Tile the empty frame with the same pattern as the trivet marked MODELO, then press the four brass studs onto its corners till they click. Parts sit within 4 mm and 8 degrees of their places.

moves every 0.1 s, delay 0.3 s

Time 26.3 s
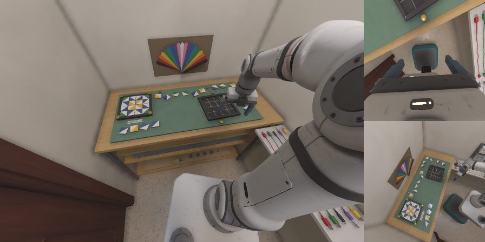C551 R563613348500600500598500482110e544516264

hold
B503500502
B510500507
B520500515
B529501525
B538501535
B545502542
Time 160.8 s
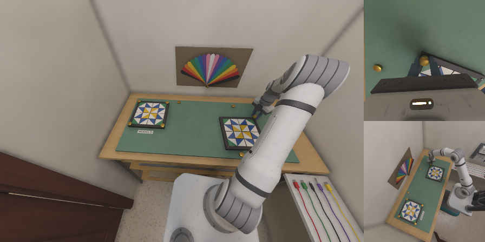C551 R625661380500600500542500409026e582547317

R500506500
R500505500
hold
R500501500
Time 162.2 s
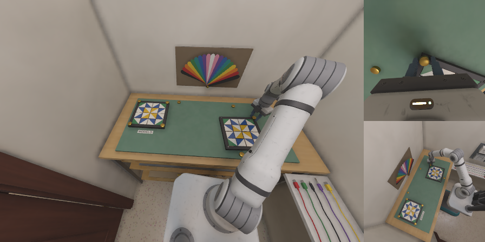C551 R625664381500600500542500409034e583548319

R499499500500500500478
hold
R500501500500500500466
R500501500
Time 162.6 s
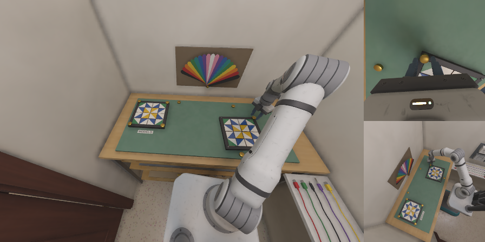C551 R625660381500600500542500409034e582546317

R500502500
R500503500
R500503499
hold
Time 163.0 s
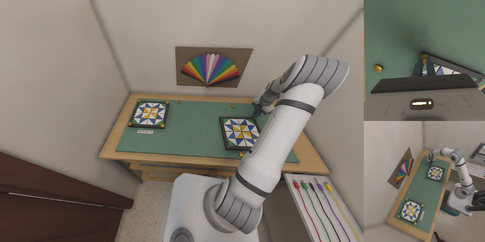C551 R625661381500600500542500409005e582547318

hold
R500508500
R500514500
R500519500
R500522500
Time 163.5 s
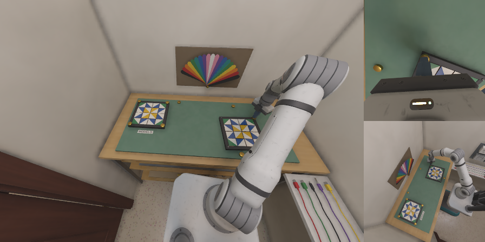C551 R625661381500600500542501409000e583547318

R500523500
hold
hold
R500511499
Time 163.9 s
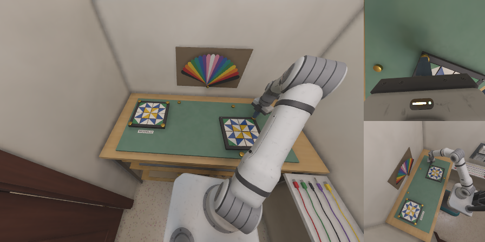C551 R625662382500600501542501409000e584547320

R500500500
R499492501500499500500
R497485503501498499537
R491483512501495499500
R484487523500490500500
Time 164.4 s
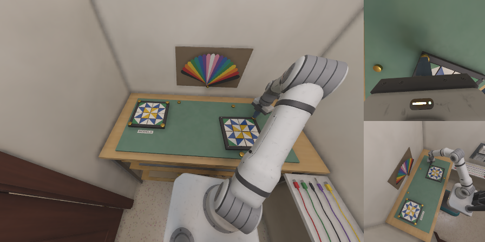C551 R625661381500600500542500409000e582546317

R476493534500485500500
R470498540500482500500
R468502543500480500500
R468505543499480500500
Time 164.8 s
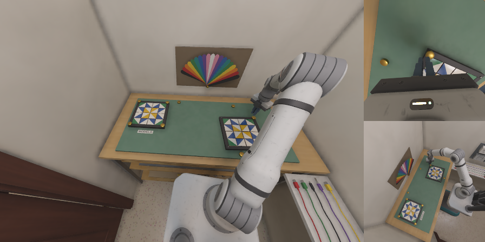C551 R620655388500600501551500414016e578547320

R471507539500482500500
R475509534500485500500
R482509524500489501500
R489508516500493501500
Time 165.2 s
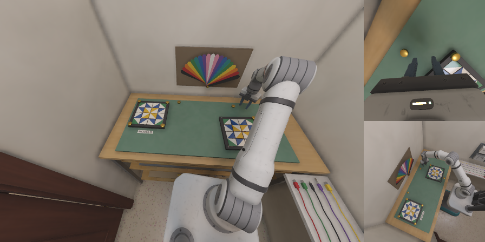C551 R609656403500600500570500429037e574552328

R495505507
R498502502501499500500
hold
hold
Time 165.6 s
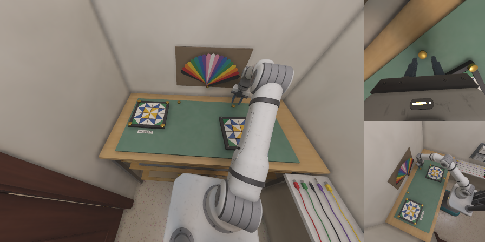C551 R601660414500600500582500442037e571560336

R501511500
R501521500
R501523500
R500514500500500500463
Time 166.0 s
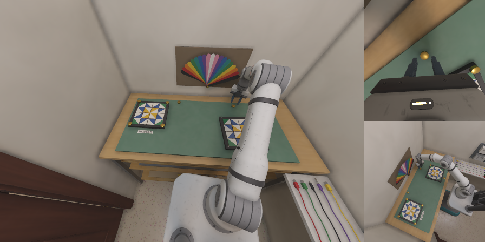C551 R601660415500600500582500443037e571561336

R500506500
R500503500
hold
hold
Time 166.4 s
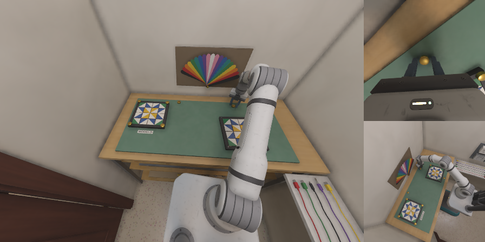C551 R601668414500600500582500442029e572564338

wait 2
R500493499
R499484498
R495477494
R489477488
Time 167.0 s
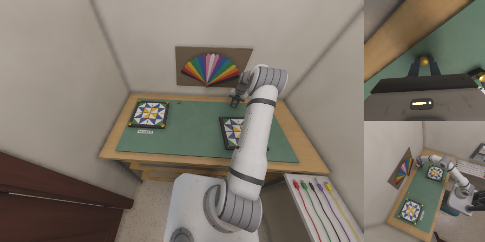C551 R601668415500600500582500442026e572564338

R481481480
R475485474
R470488469
R468491466
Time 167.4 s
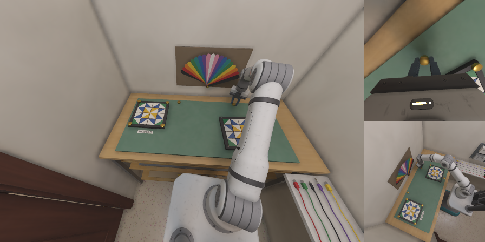C551 R597659410500600500582500442026e569555332

R468494465
R468498465
R470502467
R472504470
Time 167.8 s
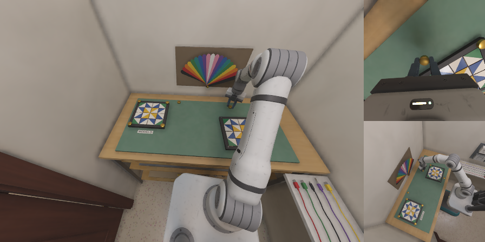C551 R584655397500600501582500442026e562543323

R479506477
R485508484
R493510492
R497508496
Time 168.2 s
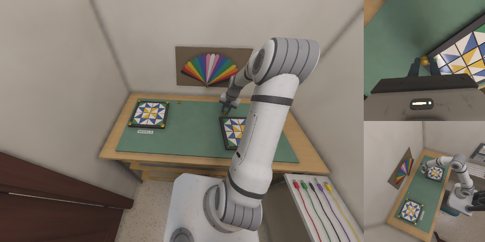C551 R573656386500600500582500442026e557537317

R499505499
hold
hold
hold
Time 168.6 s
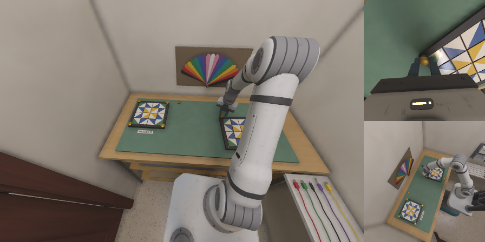C551 R570660383500600500582500442026e555536316

R500502501
R500505501
R500507501
R501506500
R500504500
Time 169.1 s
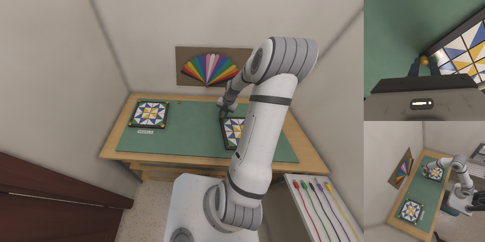C551 R570661383500600500582500442026e555537317

R500503500
hold
hold
R500500500500500500510
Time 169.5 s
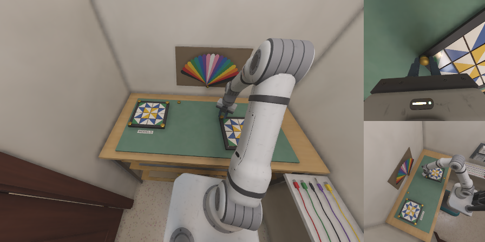C551 R570663383500600500582500442026e556538318

R500499500500500500509
R500495500
R500491500
R500492499
R500497499500500500478
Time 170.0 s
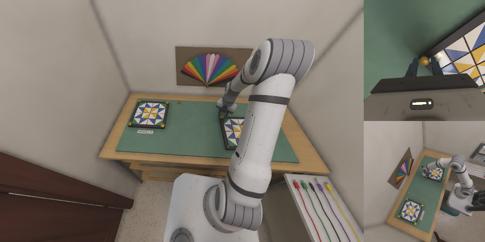C551 R570663383500600500582500442035e556537318

hold
R500501500500500500474
R500501500
R500501500
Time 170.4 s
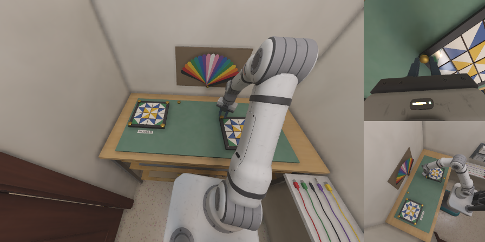C551 R570660383500600500582500442017e555536316

R500502500
R500504500
R500508500
R500513500
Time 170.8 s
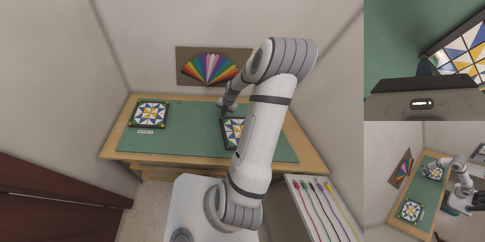C551 R570661383500600500582500442000e556537317

R500518500
R500521500499500500500
R500522500
hold
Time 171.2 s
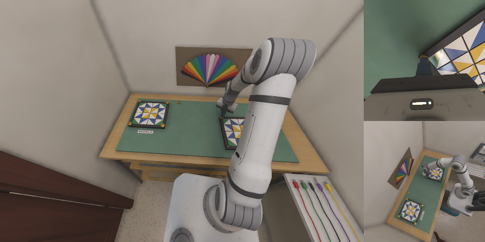C551 R571661384500600501582501442000e556537318

hold
R500511500
R500500500
R499492501
R496485502501499500537
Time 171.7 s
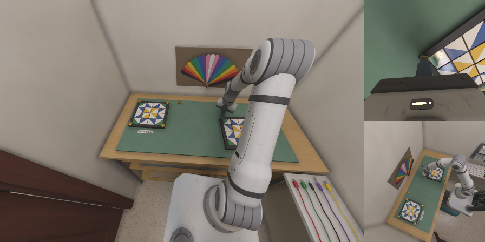C551 R571661384500600500582500442000e556537318

R486483508501497500500
R475487515500495500500
R463493522500493500500
R457498525500491500500
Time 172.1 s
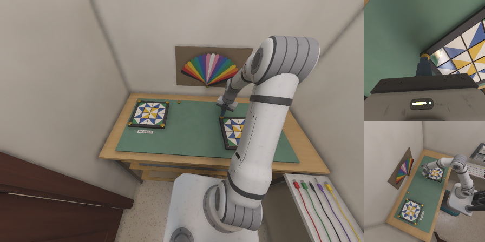C551 R568657384500600501583501444007e554535316

R454500526500491500500
R453501527500491500500
R453500526500490500500
R454500527500490500500
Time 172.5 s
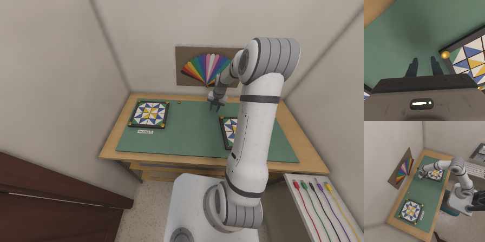C551 R552655394500600500589500454037e546538320

R454500527500491500500
R454501527500491501500
R454500526500490501500
R454500527500490501500
